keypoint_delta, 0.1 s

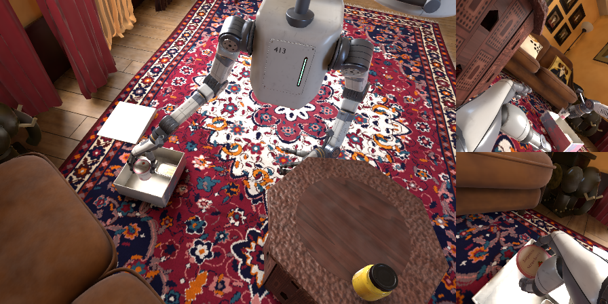R -315 912 602, -6 91 -41, -100 -7 -1, 52, tips 15 13 125, 21 81 125, 4 80 126, -12 75 122, -28 76 109. L 245 866 638, -98 9 18, 20 23 95, 96, tips 15 12 123, 21 -106 124, 4 -106 125, -13 -107 122, -28 -104 102. Camera 1072, 2 79 61, 100 -3 0

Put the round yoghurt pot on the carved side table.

R504491495485499500515501499t501521497i500488499m500492499r500500500l500500500 L500500500
